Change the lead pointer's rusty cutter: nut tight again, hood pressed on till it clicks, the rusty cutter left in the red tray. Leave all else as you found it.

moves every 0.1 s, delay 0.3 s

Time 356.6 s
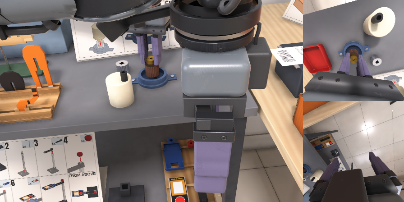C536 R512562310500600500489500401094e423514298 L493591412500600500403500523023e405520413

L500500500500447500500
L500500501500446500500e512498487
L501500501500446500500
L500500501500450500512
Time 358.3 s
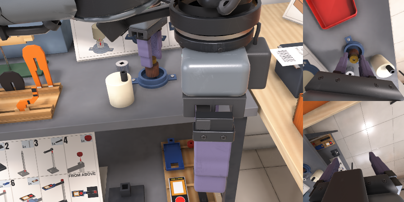C536 R512562310500600500489500401094e423514298 L493591412500600500451500413035e411520406

L500500500500553499500
L500500500500553499500
L500500500499553500500
L501500500499553500500
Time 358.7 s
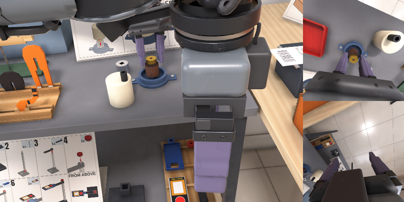C536 R512562310500600500489500401094e423514298 L493591412499600500402499479035e407520412

L500500500500553500500
L499500500500553500500
L500500500500554500500
L501500500500554500500
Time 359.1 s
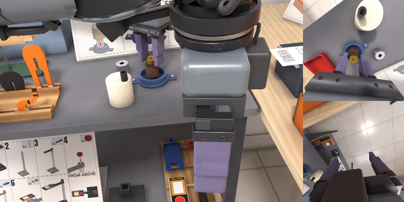C536 R512562310500600500489500401094e423514298 L493591412500600500426500567035e404521415

L500500500500553500500e507499509
L500500500500553500500
L500500500500554500500
L500500500500554501500
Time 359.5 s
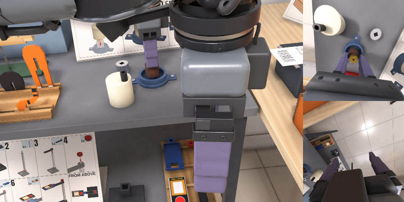C536 R512562310500600500489500401094e423514298 L493591412500600500500500600035e405521418

L500500500500553501500
L501500500499553500500
L500500500499553500500
L500500500500553500500
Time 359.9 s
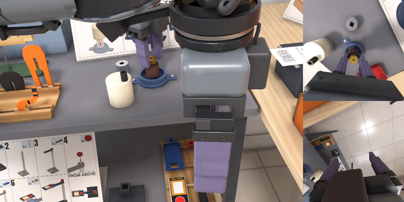C536 R512562310500600500489500401094e423514298 L493591412500600501567499574035e409520424

L500500500500554501500
L501500500500554501500
L501500500500553500500
L500500500500553500500e516488526
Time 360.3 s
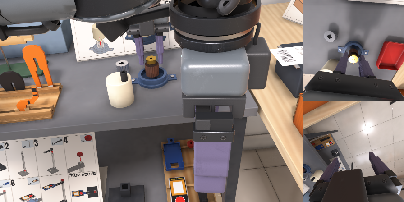C536 R512562310500600500489500401094e423514298 L493591412501600500599499490035e415518431

L499500500500553500500
L500500499499553500500
L500500500500550501500e514489518
L500500501500530501500
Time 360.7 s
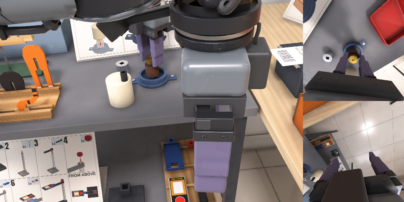C536 R512562310500600500489500401094e423514298 L493591412500600501559500419035e424514443

L500500499499509500500
hold
L500500500500500500465
hold
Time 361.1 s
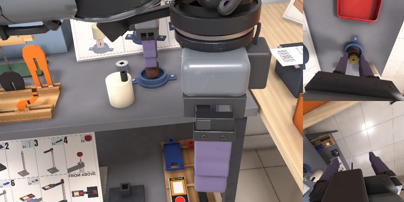C536 R512562310500600500489500401094e423514298 L493591412500600501495501400035e430509450

hold
hold
hold
hold
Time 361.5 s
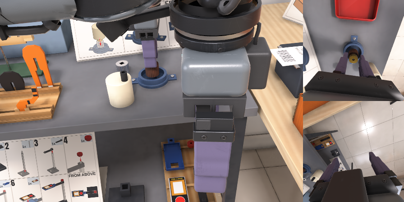C536 R512562310500600500489500401094e423514298 L493591412500600500494500400031e430509450

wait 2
L500500500500477500500
L500499500500453500500e487511483
L500499499500446500500
L500499499500446500500e484513475
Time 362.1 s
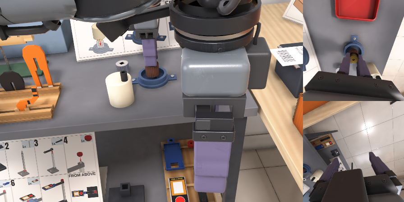C536 R512562310500600500489500401094e423514298 L493591412500600500499500400023e430509450

L500499499500446500500
L500499499500446500500
L500499499500446500500e482510471
L500500499500446500500
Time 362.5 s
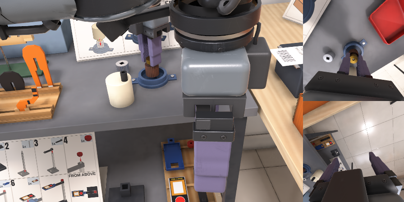C536 R512562310500600500489500401094e423514298 L493591412500600500573500431023e423514442

L500500499500445500500
L500500499499445500500
L500500499499446500500
L500500499500446500500
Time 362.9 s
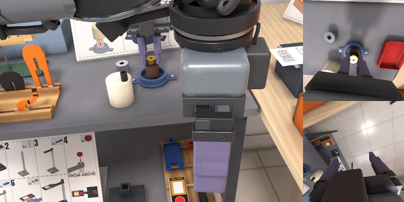C536 R512562310500600500489500401094e423514298 L493591412500600501600500508023e415518430

L500500499500446500500
L500500499500446500500
L500500500500446499500
L501500500500446499500
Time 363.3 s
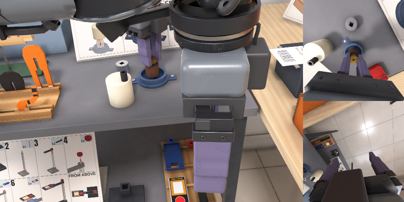C536 R512563310500600500489500401094e423514298 L493591412499600500560500580023e409520423

L501500500500446500500
L501500500500446500500
L501500500500445500500
L501500500500445500500
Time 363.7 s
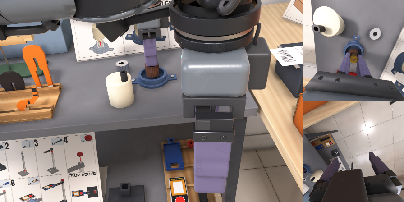C536 R512563310500600500489500401094e423514298 L493591412500600500482500598023e405520419

L501500500500447499500
L501500500500447499500
L501500500500446500500
L501500500500446500500
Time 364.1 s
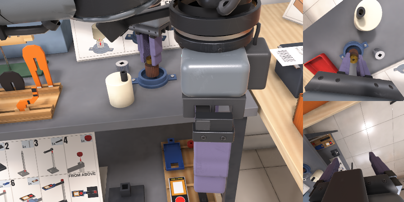C536 R512562310500600500489500401094e423514298 L493591412500600500414500551023e404520415

L501500500500446500500
L501500500500446500500
L500500500500447500500e509499489
L500500500500447500500
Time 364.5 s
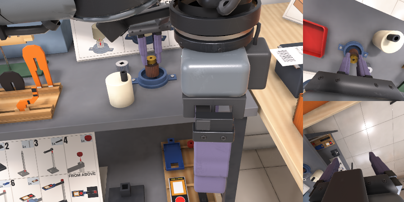C536 R512562310500600500489500401094e423514298 L493591412500600500404500471023e407520412

L500500500500446500500
L500500500500450500512
L500500500500470500500
L500500500500490500500
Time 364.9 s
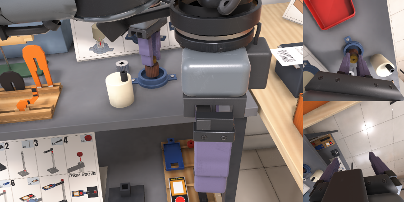C536 R512562310500600500489500401094e423514298 L493591412500600500458500409023e411520406

hold
hold
hold
hold
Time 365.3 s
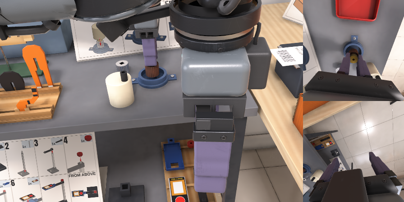C536 R512562310500600500489500401094e423514298 L493591412500600500495500400026e415518400

hold
L500500500500524500500
L501500500500547500500
L500500502500553500500
L500500501500554499500
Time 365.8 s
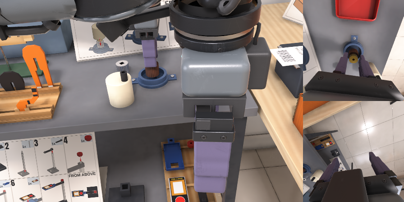C536 R512562310500600500489500401094e423514298 L493591412500600500494500400035e415518400

L500500500500554499500
L499500499500554500500
L500499500499553500500
L501499500499553500500
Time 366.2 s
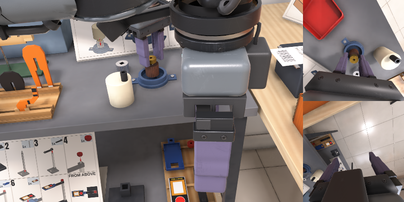C536 R512562310500600500489500401094e423514298 L493591412500600500419500441035e410520408

L500500500500553500500
L500500500500554500500
L500500500499554500500
L500500500499553500500
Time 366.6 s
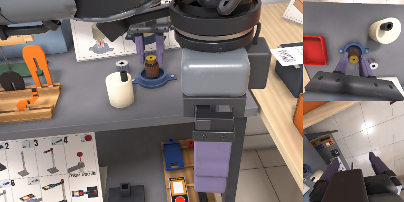C536 R512562310500600500489500401094e423514298 L493591412500600500402500520035e406520413

L500500500500553500500
L500500500500554500500
L500500500500553500500
L500500500500553500500
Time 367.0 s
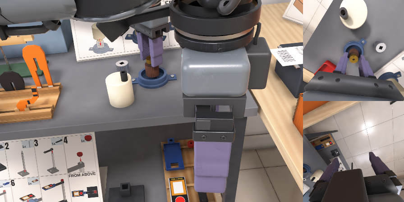C536 R512562310500600500489500401094e423514298 L493591412500600500450500586035e404521416

L500500500500554500500e509499510
L500500500499554500500
L501500501499553500500
L500501500500553501500
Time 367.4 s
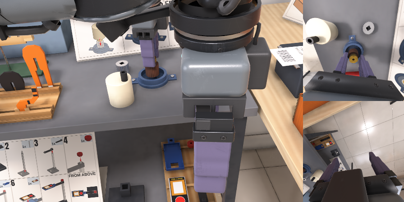C536 R512562310500600500489500401094e423514298 L493591412500600501520499598035e405520420

L500500499500554500500
L500499500500554500500
L500500500500553500500
L501500500500553501500
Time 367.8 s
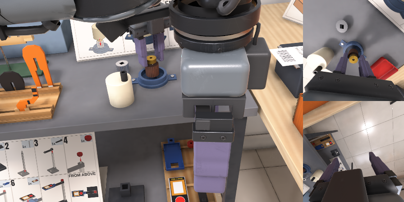C536 R512562310500600500489500401094e423514298 L493591412500600500591500541035e410520425

L501500500500554501500
L500500500500553500500
L499500500499553500500e516489526
L500500500499553501500
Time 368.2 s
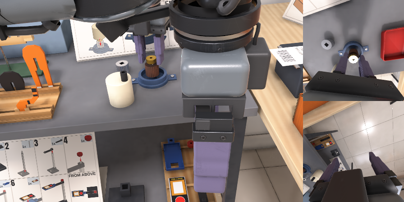C536 R512562310500600500489500401094e423514298 L493591412500600501591500459035e418517434

L501500499500553500500
L500500500500550500500e512488519
L499500500500530500500
L500500500499510500500
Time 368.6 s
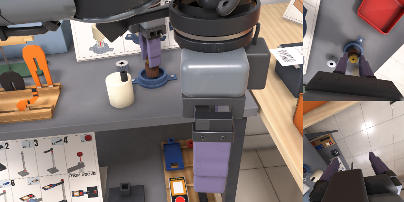C536 R512563310500600500489500401094e423514298 L493591412500600500541500409035e426512445

hold
L500500500500499500465
L500500500
hold
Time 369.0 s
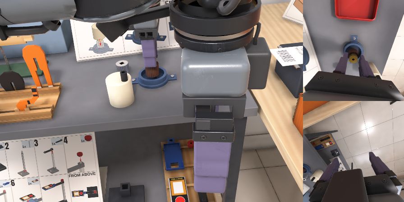C536 R512562310500600500489500401094e423514298 L493591412500600500493500400035e429509450

hold
hold
hold
hold
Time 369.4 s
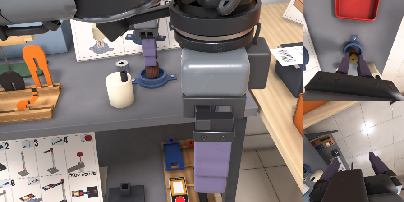C536 R512562310500600500489500401094e423514298 L493591412500600500494500400023e429509450

hold
L500500500500477500500
L500500500500454500500
L500499499500447500500e486513477
L500499499500446500500
L501499499500446500500e484512472
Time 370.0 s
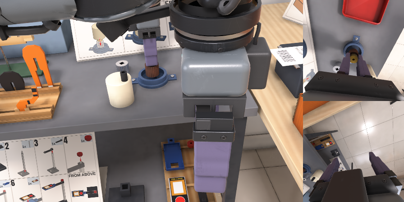C536 R512562310500600500489500401094e423514298 L493591412500600500519500402023e428510449

L501499500500446500500
L500499500500446500500
L500499500499446500500
L500499499500446500500
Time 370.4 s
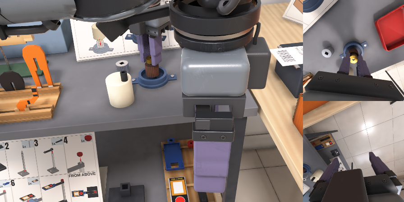C536 R512562310500600500489500401094e423514298 L493591412500600501585500448023e421515439

L500499500500446500500
L500499499499446500500
L500499500500446500500
L500499500500446500500
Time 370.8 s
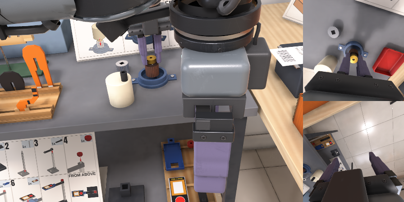C536 R512562310500600500489500401094e423514298 L493591412500600501598500519023e414519428

L500498500499446500500
L500498500500446500500
L500498500500446500500
L500498500500446500500
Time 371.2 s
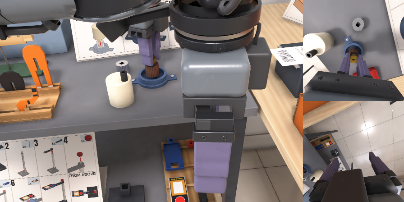C536 R512562310500600500489500401094e423514298 L493591412500600500543500590023e408520422

L500498500500446500500
L500498500500446499500
L500498500500446500500
L500498500500446500500
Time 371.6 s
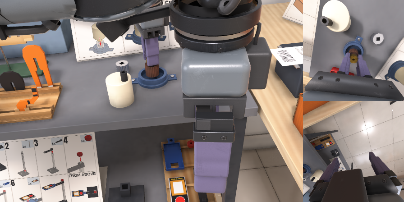C536 R512562310500600500489500401094e423514298 L493591412499600500471500596023e405520418

L501498500500446500500
L501498500500446500500
L500498500500447499500
L500497500500446500500
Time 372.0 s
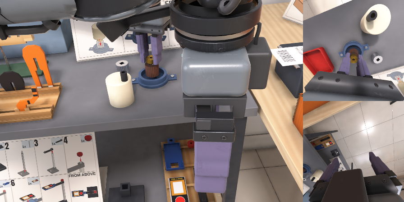C536 R512562310500600500489500401094e423514298 L493591412500600500409500542023e404520415

L500497500500446500500
L501497500500446500500
L501497500500446500500e510499491
L501497500500446500500
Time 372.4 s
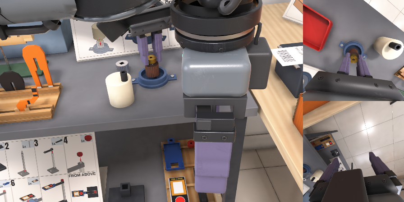C536 R512562310500600500489500401094e423514298 L493591412500600500408500461023e407520411

L500497500500450500500
L500497500500470500500
L501499500501490500500
hold
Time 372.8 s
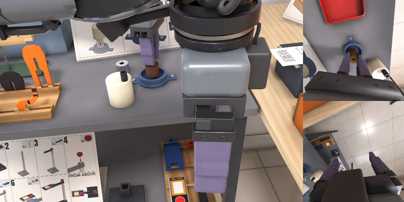C536 R512562310500600500489500401094e423514298 L493590412500600500477500403023e412519406

hold
L500500500
hold
Le497501503
Le494502508
Le492502510
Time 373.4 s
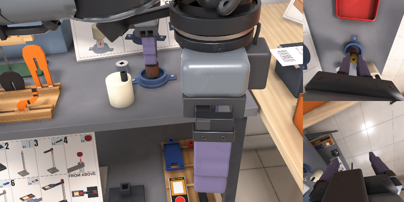C536 R512562310500600500489500401094e423514298 L493590412500600500494500400023e414519403

Le491502510
L501495500
L502486499
L509483491499502500500
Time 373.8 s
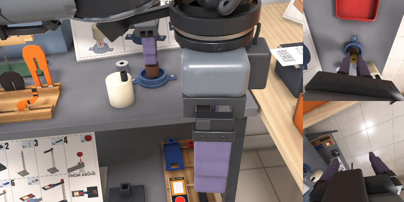C536 R512562310500600500489500401094e423514298 L493590412500600501494501400023e412519406

L522486479499505500500e518499507
L531496469500506500500
L534511467500507500500
L528526472500507500500
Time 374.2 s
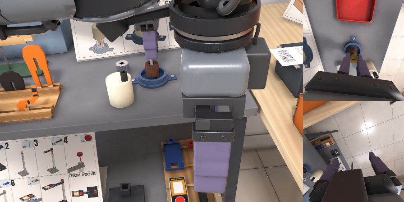C536 R512563310500600500489500401094e423514298 L494586411500600500494500400023e412520411

L516538483500506499500e517491475
L505540493500506499500
L500532499500504499500
L500519500500502499500
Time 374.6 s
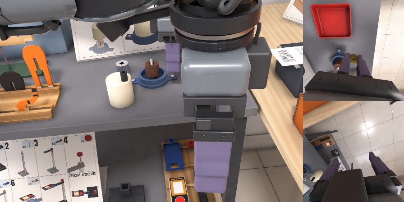C536 R512562310500600500489500401094e423514298 L508590397499600500483500402023e425517402

L500508500e499501501
hold
hold
L499501500
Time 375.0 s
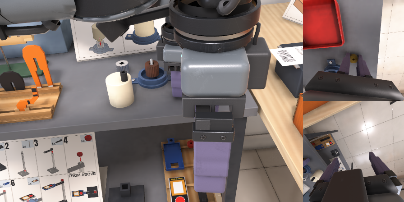C536 R512562310500600500489500401094e423514298 L509603395500600500477500403023e429514398

L499501500500500500519
hold
hold
hold
hold
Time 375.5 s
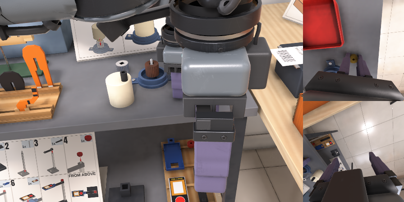C536 R512562310500600500489500401094e423514298 L510604395500600500476500403023e428515398

hold
L500495500500501500500
L500486500500504500500
L499476503500507500510
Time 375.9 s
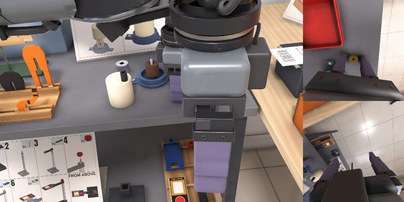C536 R512562310500600500489500401094e423514298 L509604395500600500476500403042e428515398

L496466506500511500500
L489465511500514500500
L479473520500515501500
L471485528500516501500
